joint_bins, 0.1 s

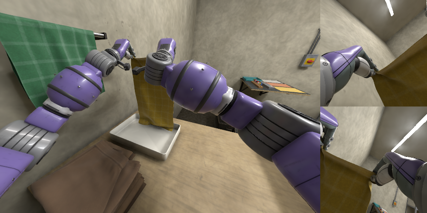R joints 124 5 -70 77 -15 -74 73, 730 43 435, 92 -12 -36, 36 -5 93, 0, tips 14 45 121, 17 55 125, 3 52 124, -13 49 122. L joints 109 34 -39 76 17 -28 37, 788 220 442, 92 -12 -36, -36 4 -93, 0, tips 9 -44 123, 21 -45 124, 3 -54 128, -12 -47 122. Torso joints 332. Base. Head 7 26. Camera 204 11 443, 89 11 -43, 12 -99 0

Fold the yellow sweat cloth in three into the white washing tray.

126 128 128 134 130 122 125 0 128 128 128 128 128 128 128 128 128 128 128 128 122 131 131 136 126 125 131 0 128 128 128 128 128 128 128 128 128 128 128 128 128 128 128 128 128 128
